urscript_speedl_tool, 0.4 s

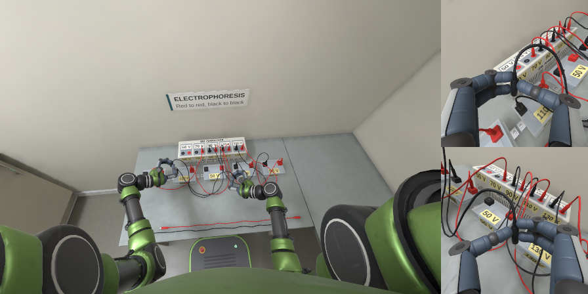R 69 832 361, -49 40 77, 72 -31 62, 6, tips 0 -11 128, 12 11 131, -12 12 130. L -254 785 412, 44 31 84, 77 36 -53, 6, tips 0 12 127, 12 -11 130, -12 -12 131. Base. Camera 1795, 0 84 55, 100 0 0

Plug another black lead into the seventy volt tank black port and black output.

speedl(in_tool([0.087, -0.023, 0.055, -0.44, 0.43, 0.38]), a=5) # right
rq_move(255) # right
set_thumb([0.000, 0.000, 0.000]) # right
set_index([0.000, 0.000, 0.000]) # right
set_middle([0.000, 0.000, 0.000]) # right
speedl(in_tool([0.085, 0.016, 0.176, 0.37, 0.32, -0.42]), a=5) # left
rq_move(255) # left
set_thumb([0.000, 0.000, 0.000]) # left
set_index([0.000, 0.000, 0.000]) # left
set_middle([0.000, 0.003, -0.003]) # left
set_base([0.000, 0.000, 0.000])
